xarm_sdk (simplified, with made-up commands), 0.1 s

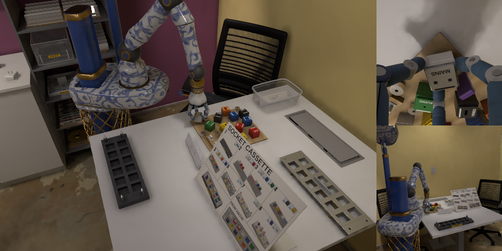R 406 -76 57, 1 0 -100, 67 75 1, 42, tips 0 -29 146, 25 16 147, -24 14 146. Base. Camera 578 -1227 962, -15 75 -64, 98 18 -2
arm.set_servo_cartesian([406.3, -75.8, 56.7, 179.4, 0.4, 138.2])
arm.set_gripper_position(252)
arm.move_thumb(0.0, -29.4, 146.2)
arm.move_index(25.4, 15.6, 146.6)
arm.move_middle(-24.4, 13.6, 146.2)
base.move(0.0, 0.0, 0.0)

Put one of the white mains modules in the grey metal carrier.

arm.set_servo_cartesian([403.2, -79.5, 88.6, 179.5, 0.6, 139.0])
arm.set_gripper_position(162)
arm.move_thumb(0.0, -18.0, 142.5)
arm.move_index(10.6, 6.1, 140.7)
arm.move_middle(-10.2, 5.7, 140.1)
base.move(0.1, 0.0, 0.0)
